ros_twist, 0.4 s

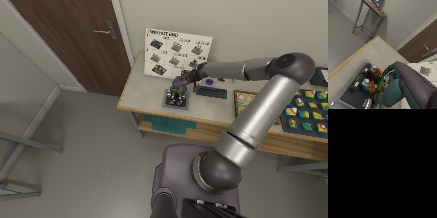R 519 147 65, 1 2 -100, 3 100 2, 36, tips 15 13 124, 15 83 125, 7 44 67, -10 42 59, -22 41 53. Base. Camera 7 162 790, 46 7 -88, 14 -99 0

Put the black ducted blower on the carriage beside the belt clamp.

twist: {linear: {x: -0.024, y: -0.037, z: 0.176}, angular: {x: 0.00, y: 0.00, z: 0.00}}
gripper: {position: 0.033}
thumb: {thumb_x: 0.000, thumb_y: 0.003, thumb_z: 0.000}
index: {index_x: 0.000, index_y: -0.003, index_z: 0.000}
middle: {middle_x: 0.000, middle_y: -0.001, middle_z: 0.014}
ring: {ring_x: 0.000, ring_y: -0.001, ring_z: 0.007}
little: {little_x: 0.002, little_y: -0.004, little_z: 0.008}
cmd_vel: {linear: {x: 0.000, y: 0.000}, angular: {z: 0.000}}
